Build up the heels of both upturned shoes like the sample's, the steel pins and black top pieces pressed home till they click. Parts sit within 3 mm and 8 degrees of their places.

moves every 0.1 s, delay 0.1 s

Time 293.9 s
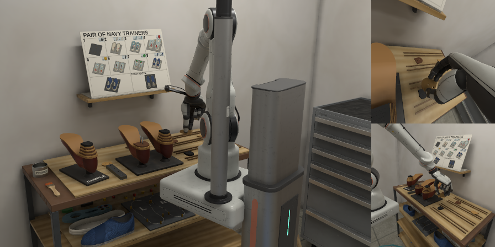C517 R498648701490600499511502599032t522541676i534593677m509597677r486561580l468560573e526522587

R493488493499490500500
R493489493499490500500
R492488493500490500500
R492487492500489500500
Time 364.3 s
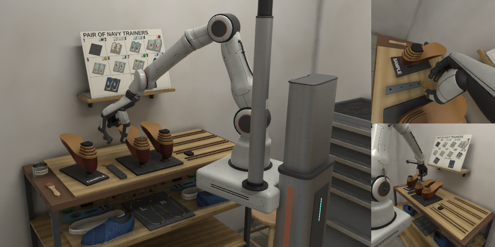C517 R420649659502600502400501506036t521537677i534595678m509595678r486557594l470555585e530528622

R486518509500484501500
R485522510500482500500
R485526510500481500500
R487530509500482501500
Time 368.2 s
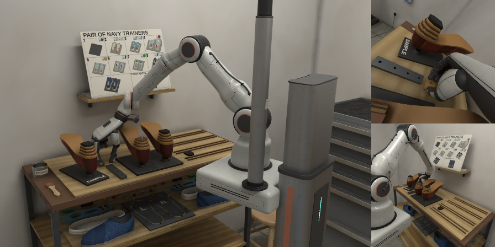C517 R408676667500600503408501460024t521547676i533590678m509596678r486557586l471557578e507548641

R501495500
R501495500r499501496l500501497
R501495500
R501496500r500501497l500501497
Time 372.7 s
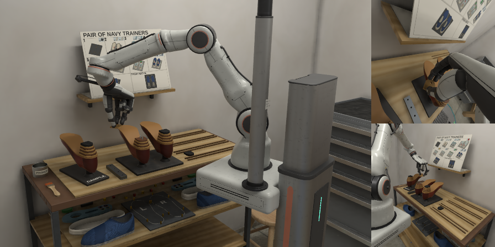C517 R423630663500600500548500588024t521547676i533590678m509596678r485561580l469559572e509538616

R512496495499528499500
R513496495499529499500
R514497495498529499500
R514498495498529499500
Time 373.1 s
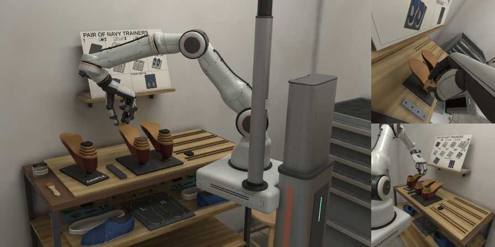C517 R427628662500600501578500563024t521547676i533590678m509596678r485561580l469559572e505542618

R514499495498529499500
R514499495499528500500
R515500495499528500500
R516501495498529500500
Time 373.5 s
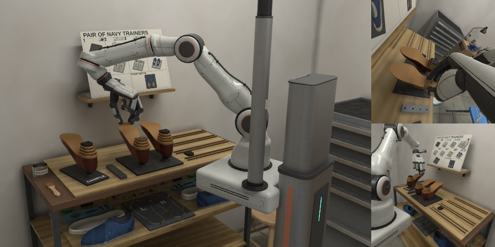C517 R433627660500600501598500519024t521547676i533590678m509596678r485561580l469559572e501546623

R515501496498529500500
R515501496498528500500
R515502496498526500500
R511501498499517500500
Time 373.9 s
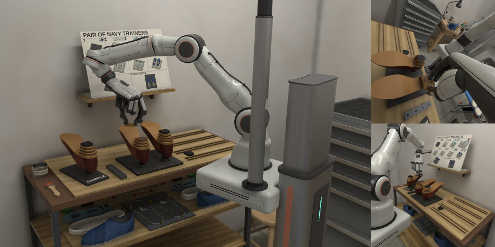C517 R440627658500600501597500476024t521547676i533590678m509596678r485561580l469559572e503546628

R505500499499506500500
hold
hold
R508501500499512500500
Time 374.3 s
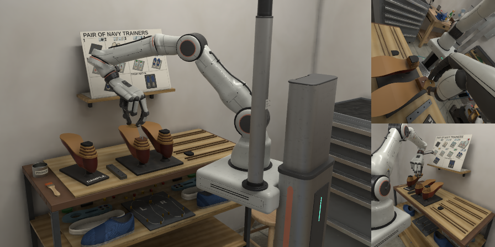C517 R441628657500600500594500466024t521547676i533590678m509596678r485561580l469559572e504546629

R514503499499524500500
R517504500500528500500
R516505499500529501500
R514506499499527501500
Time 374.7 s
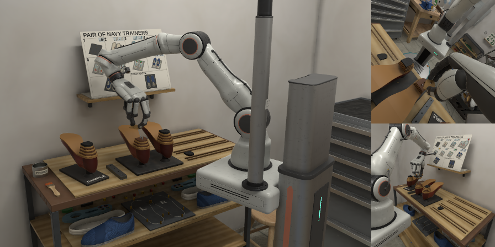C517 R445629657501600500581500441024t521547676i533590678m509596678r485561580l469559572e507543631

R511507500499524501500
R507508501500516501500
R504507501500509501500
hold
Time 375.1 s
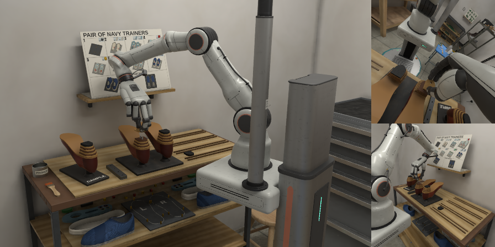C517 R450633657500600500555500417024t521547676i533590678m509596678r485561580l469559572e513540634

R501500500
R501499499500500500500
hold
R502499500
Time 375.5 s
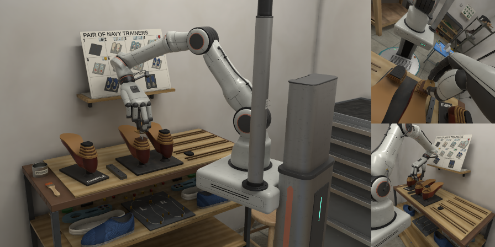C517 R450634657500600500552500415024t521547676i533590678m509596678r485561580l469559572e514540634

R502500501
R502503501
R502506502499500501500
R502508502
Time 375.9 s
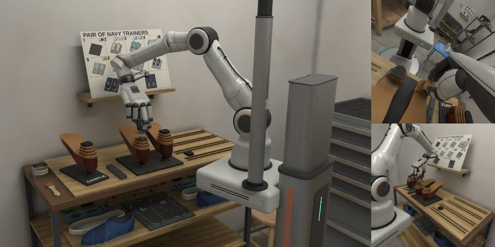C517 R450635657500600500552500415024t521547676i533590678m509596678r485561580l469559572e514540634

R502508501
R502505499
R502502498
R501501498
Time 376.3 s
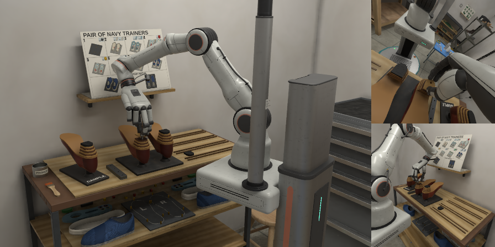C517 R450638658500600499552500415024t521547676i533590678m509596678r485561580l469559572e513541635

R501502499
R501504500
R502504500
R502502500
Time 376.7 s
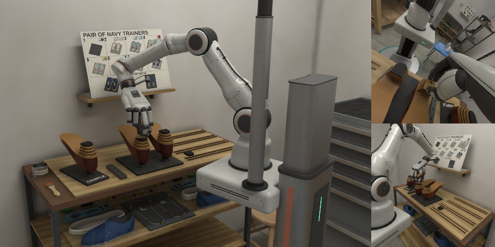C517 R450640657500600499552500415024t521547676i533590678m509596678r485561580l469559572e513541635

hold
hold
R501501500
R501502500t502511497
Rt502506498i500499499m500495498r500499502l501499502
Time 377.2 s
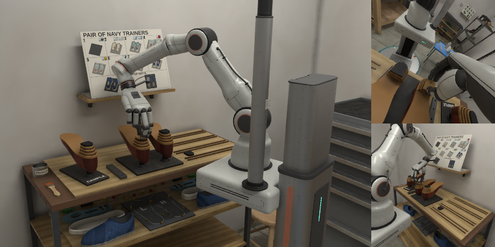C517 R450641657500600499552500415024t520547676i533590678m509596678r485561580l469559572e512541635

Rt501497499i500503500m500498499r501495505l501498507
Rt501491500i500506500m500500499r500497512l501497511
Rt500490501i500506501m500501500r500498510
Rr500500507l501499506
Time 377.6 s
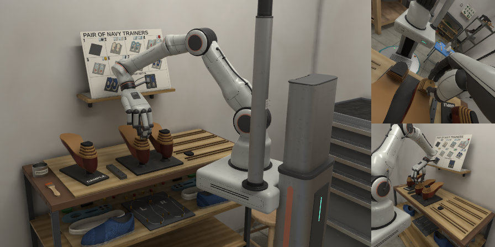C517 R450641657500600499552500415028t521544676i533592677m509595677r486557586l469557578e512541635

Rr500500503
Rt500499500r500500502
hold
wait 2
R502492500
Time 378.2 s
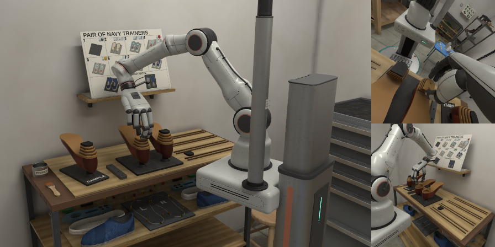C517 R450641657500600499552500415038t521537677i533596678m509596678r486557593l470556584e512541635

R503485501500498500500t500503500i500497500m500497500
R511480505500491500500t501504500i500498500m500499500
R520479510500484500500t501508498i500497499m500497499r500500497l500500498
R530483521500478500500t500501500i500499500m500499500r500500501l500499500
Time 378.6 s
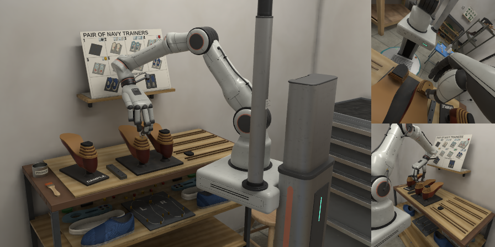C517 R453635659499600499560500420033t521540677i533594678m509594678r486557593l470556584e516538633

R537490530500474500500r500500501l500500501
R538498535500473499500
R538503536501472499500
R538508537501471499500
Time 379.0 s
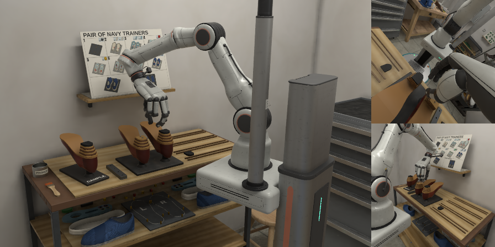C517 R466631670497600498583501444032t521541677i533593678m509593678r486557594l470556585e520535633

R536511535501471499500
R535515534501471499500
R535519533501471499500
R536524531501471499500
